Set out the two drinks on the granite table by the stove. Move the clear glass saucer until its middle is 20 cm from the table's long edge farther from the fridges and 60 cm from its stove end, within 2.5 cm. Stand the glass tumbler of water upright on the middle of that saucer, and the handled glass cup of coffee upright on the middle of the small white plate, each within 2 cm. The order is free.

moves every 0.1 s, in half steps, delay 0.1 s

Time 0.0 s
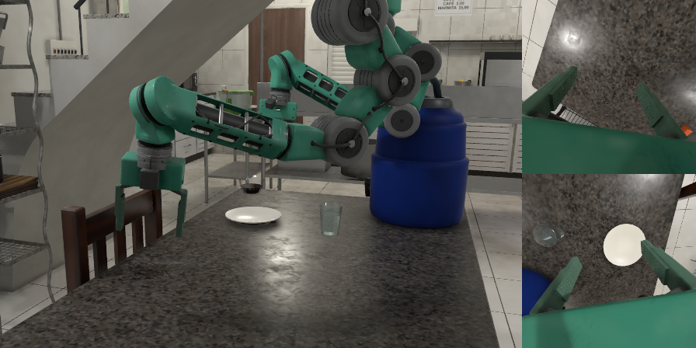C512 R512561640489599490401490510104e604535625 L448576492488599512599512502104e541535517

hold
B498505500
B493517500
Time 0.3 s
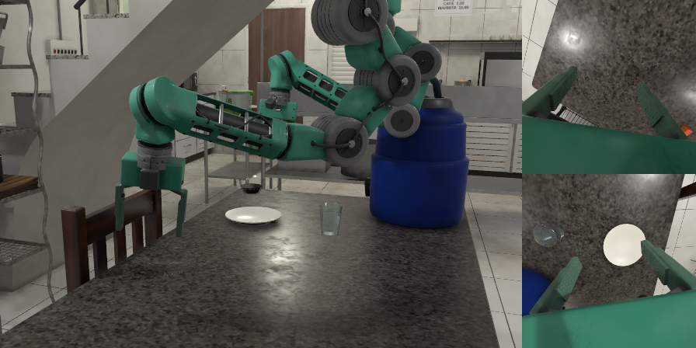C512 R512561640489599490401490510104e604535625 L448576492488598512599512502104e541535517

B488532500
B485542500
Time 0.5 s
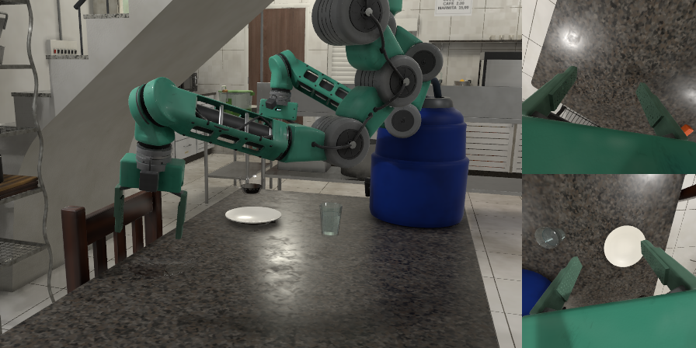C512 R513561634489599490401490510104e605535618 L448576485488598512599512502104e542535510

B485541500
B488532500
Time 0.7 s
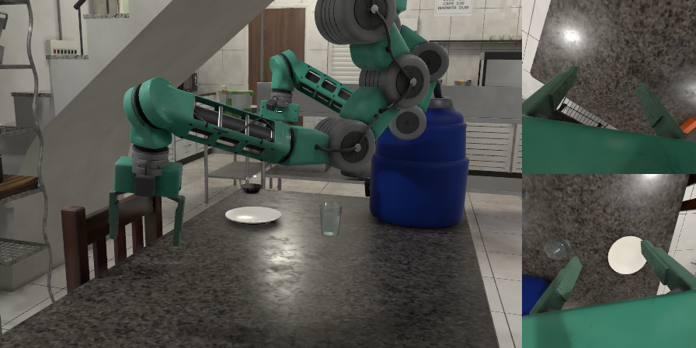C512 R513561625489599490401490510104e605535613 L448576476488599512599512502104e542535505

B493516500
hold
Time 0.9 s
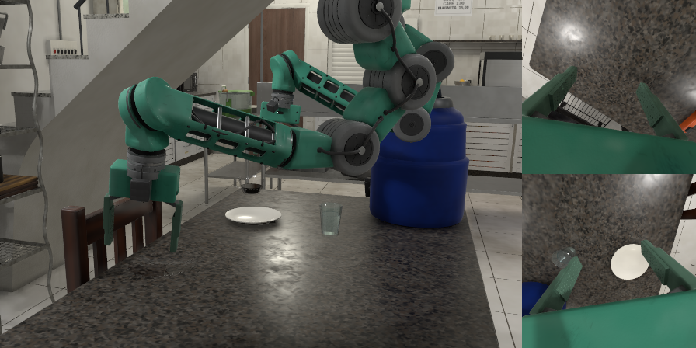C512 R513561617489599490401490510104e605535603 L449576469488599512599512502104e542535495

hold
hold
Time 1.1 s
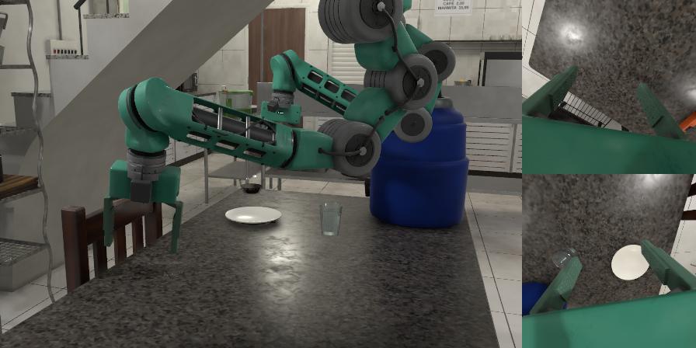C512 R513561619489599490401490510104e605535604 L449576471488598512599512502104e542535496

hold
hold
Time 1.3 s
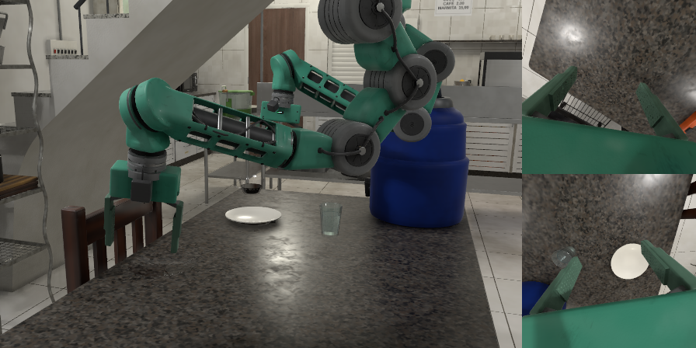C512 R513561619489599490401490510104e605535604 L449576470488598512599512502104e542535496

hold
R497504514499506502500
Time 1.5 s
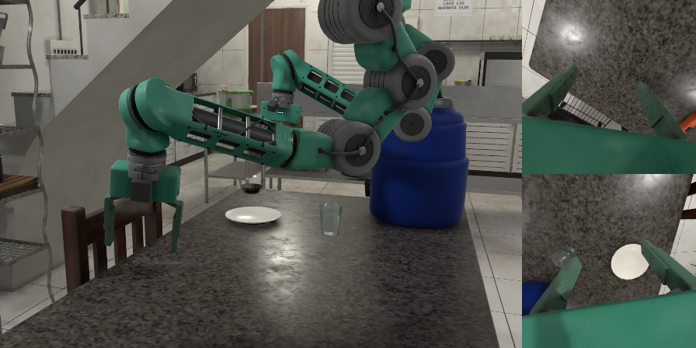C512 R513561619489599490401490510104e605535604 L449576470488599512599512502104e542535496

R495508532499516502500
R490516562497534503500
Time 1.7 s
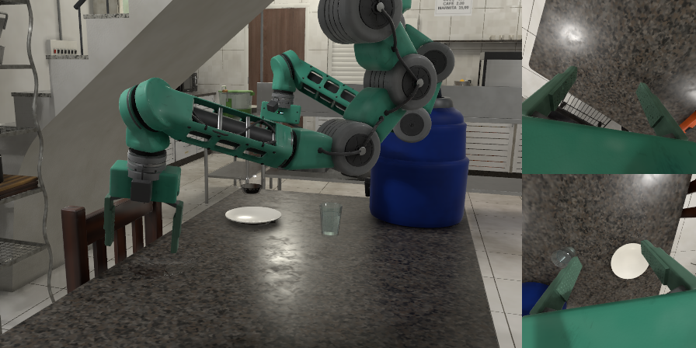C512 R513562621488599490402489515104e605535603 L449576470488599512599512502104e542535496

R486524586496548505500
R484528602496558507500
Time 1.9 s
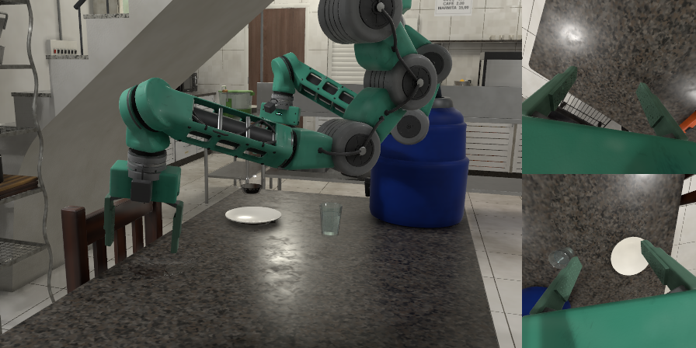C512 R512563627486598490404488526104e604536602 L449576470488598512599512502104e542535496

R483528606497562509500
R483528606497566509500
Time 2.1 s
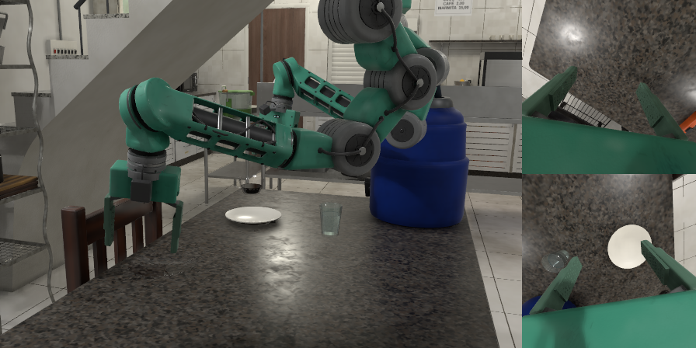C512 R511566637481598492412487545104e601539601 L449576470488598512599512502104e542535496

R484526602497566509500
R485526601497568509500
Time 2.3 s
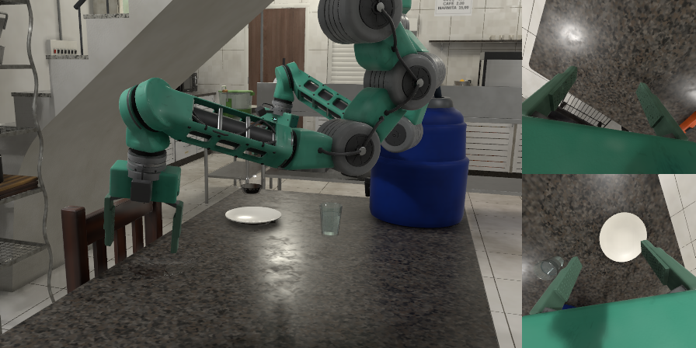C512 R509569647477597495424485563104e597541600 L449576470488598512599512502104e542535496

R486526597497568509500
R488524593495568509500
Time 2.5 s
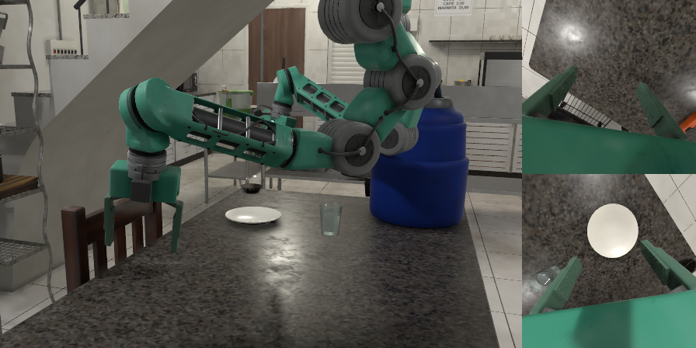C512 R508572657473596500441484579104e594544601 L449576470488598512599512502104e542535496

R488524591495566509500
R486522590497566508500
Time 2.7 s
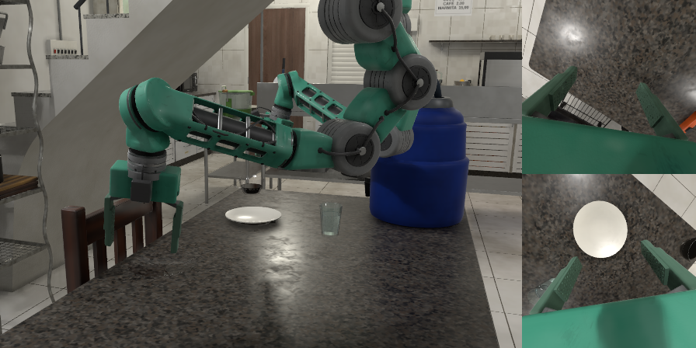C512 R507574666471596504462485591104e591545602 L449576470488598512599512502104e542535496

R489524589497566508500
R489522589497566509500
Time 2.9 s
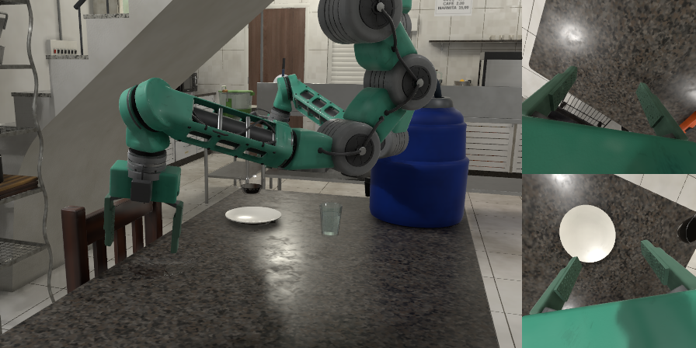C512 R506576675470595509484485598104e588546605 L449576470488598512599512502104e542535496

R490522592497566509500
R490524594497568509500
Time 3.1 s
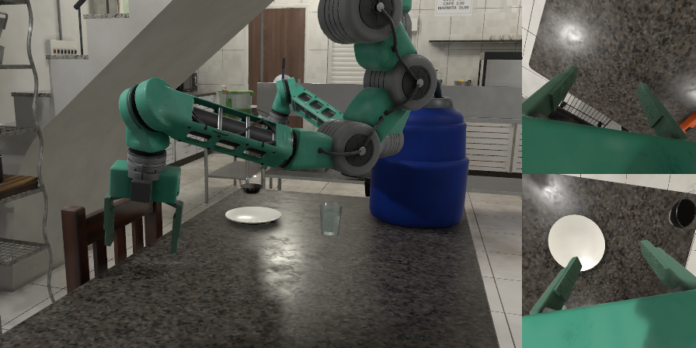C512 R505579686470594516512487598104e584548609 L449576470488598512599512502104e542535496

R490524594497566509500
R491524596497566509500
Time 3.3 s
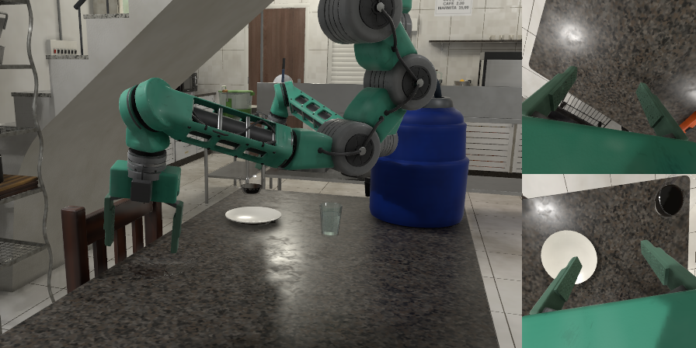C512 R504582696471593521534489593104e581548613 L449576470488598512599512502104e542535496

R490526598496566507500
R490528604496566507500
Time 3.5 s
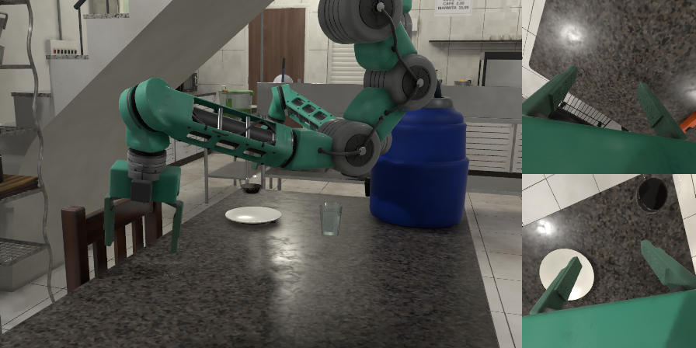C512 R503584706474593526555492583104e577548618 L449576470488598512599512502104e542535496

R489528608497566509500
R491528607497564509500
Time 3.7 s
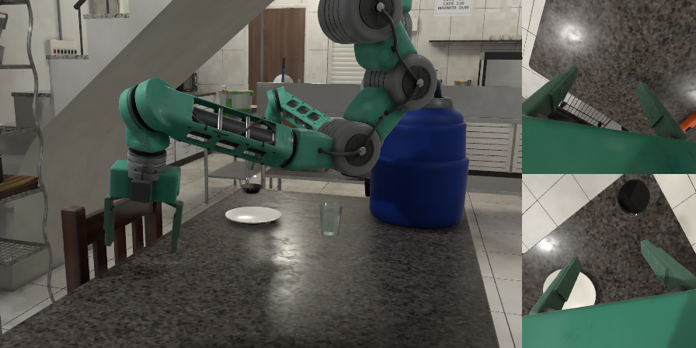C512 R502587714477593528568495573104e574548621 L449576470488598512599512502104e542535496

R491526601497558508500
R493520578498542506500
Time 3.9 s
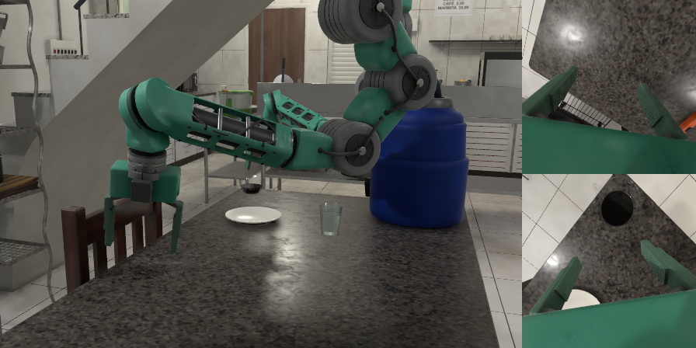C512 R502590726481593532585499553104e568546630 L449576470488598512599512502104e542535496

R493514551499526502500
R497508522500514500500
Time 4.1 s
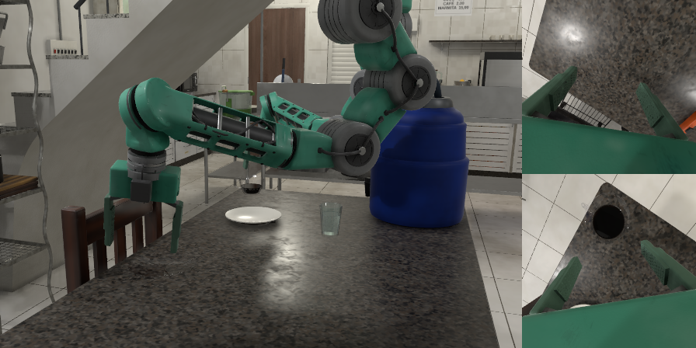C512 R501591732483593533589500545104e567545633 L449576470488598512599512502104e542535496

hold
R498500499502500501500
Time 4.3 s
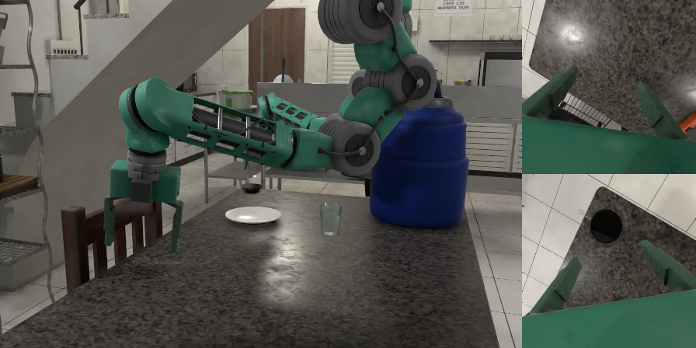C512 R501592733485593534591500541104e565544635 L449576470488598512599512502104e542535496

R500500500
R500500500
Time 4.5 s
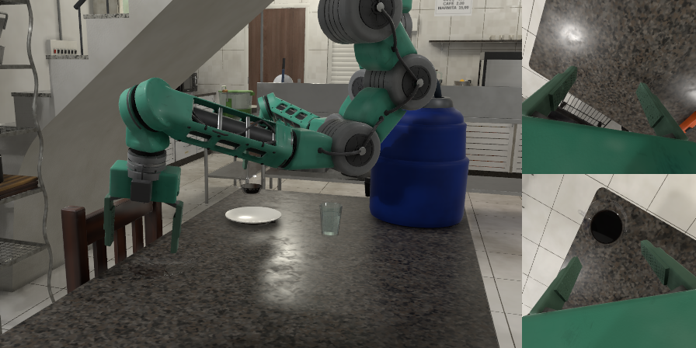C512 R501592733484593534591500542104e565544635 L449576470488599512599512502104e542535496

R499504504
R496514507
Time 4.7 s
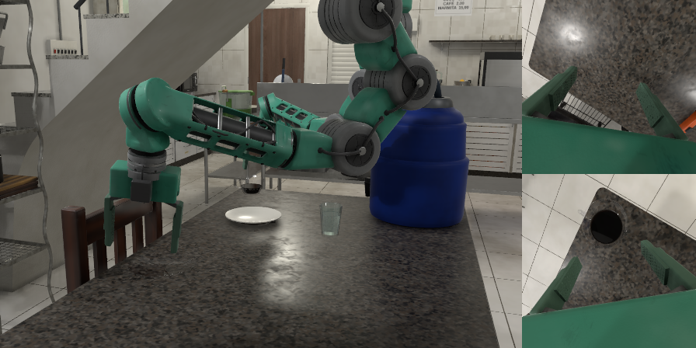C512 R501592733484593534591500542104e565544635 L449576470488599512599512502104e542535496

R493532515
R489552521
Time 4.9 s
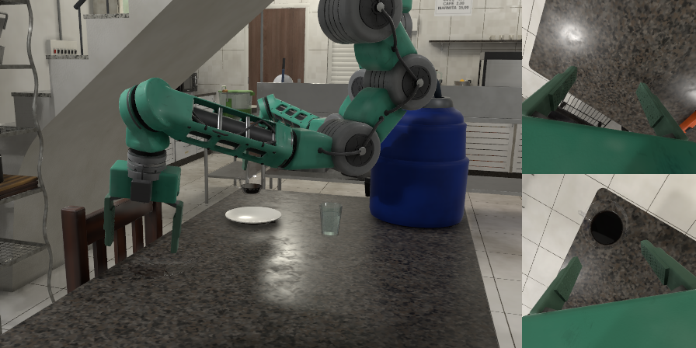C512 R500595735484593534591500542104e565544636 L449576470488599512599512502104e542535496

R484564528
R483570532
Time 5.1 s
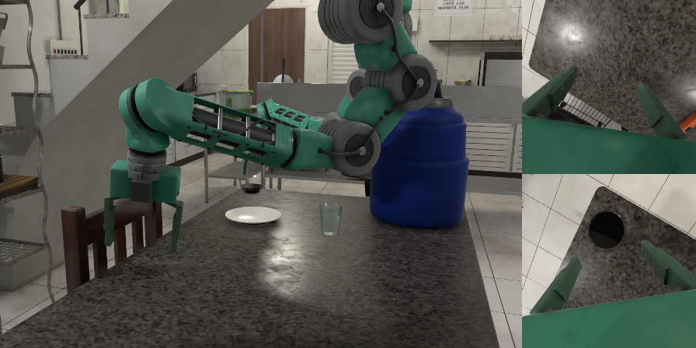C512 R499599737485593534591500542104e564544637 L449576470488599512599512502104e542535496

R483560532501500503500
R485544533
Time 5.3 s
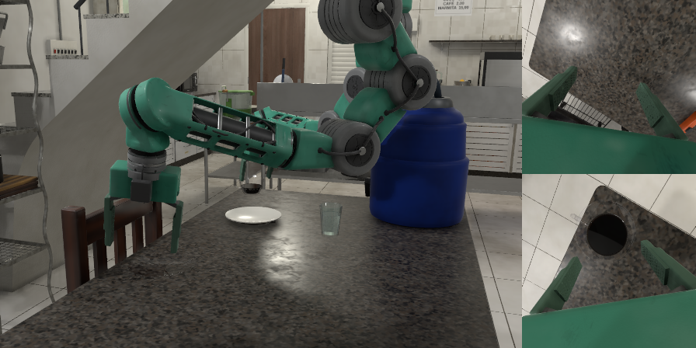C512 R497608741484593534591500542104e561542642 L449576470488598512599512502104e542535496

R485524531
R485512531
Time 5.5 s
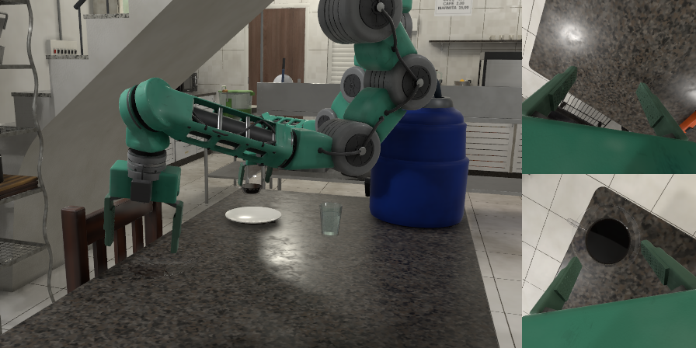C512 R496610743484593534591500542104e560541643 L449576470488599512599512502104e542535496

R486506529500500500500
R489504528
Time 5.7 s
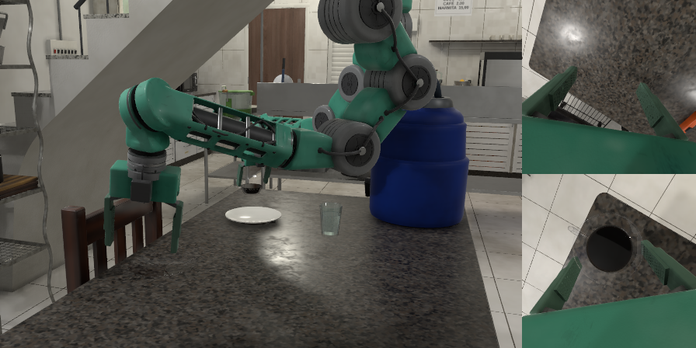C512 R495611746484593534591500542104e558539646 L449576470488598512599512502104e542535496

R491502520
hold
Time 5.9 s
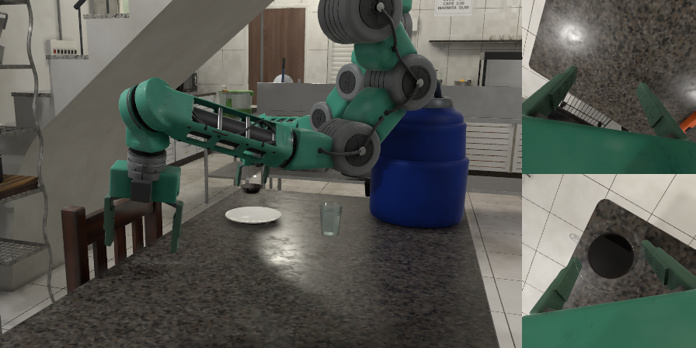C512 R493612749484593534591500542104e556536650 L449576470488598512599512502104e542535496

hold
hold
